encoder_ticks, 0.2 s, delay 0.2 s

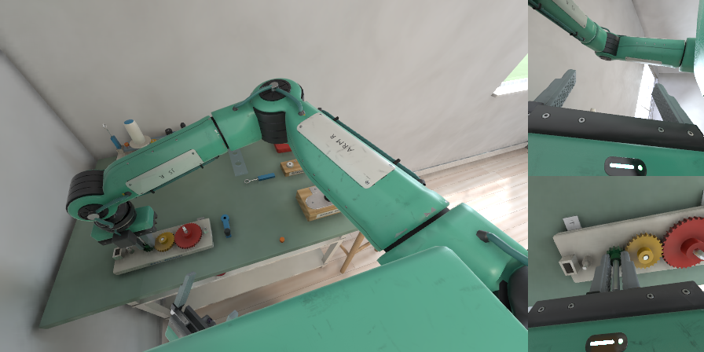R joints 94 -11 -103 89 -86 77 -81, 423 207 45, 0 0 -100, 0 -100 0, 15. L joints -47 4 -18 127 145 -61 -136, 239 56 97, 48 -52 70, -80 -59 11, 110. Torso joints 576. Base. Head -17 48. Camera 127 -22 546, 64 -20 -74, -29 -96 0
3115,1920,879,3057,1068,2920,1125,15,1514,2090,1848,3491,3697,1356,502,110,576,0,0,2048,1855,2595

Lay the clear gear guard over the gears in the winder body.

3116,1920,880,3056,1069,2921,1124,30,1514,2090,1848,3491,3697,1356,502,110,576,0,0,2048,1857,2595
